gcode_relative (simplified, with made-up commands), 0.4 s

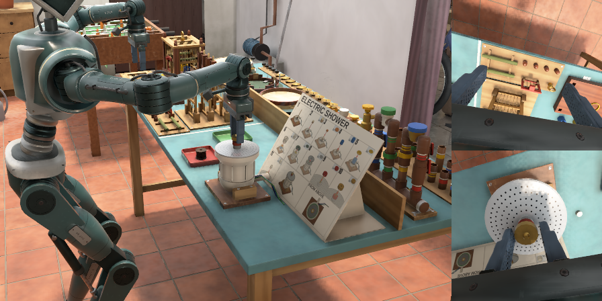R 476 -377 186, 1 1 -100, 5 100 1, 37. L 360 294 253, 0 0 -100, 0 100 0, 110. Base. Camera -124 -1718 791, 35 84 -41, 92 -39 0

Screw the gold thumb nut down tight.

T1 G91 G1 X0.0 Y0.0 Z0.0 A0.1 B0.0 C7.3 S0.0
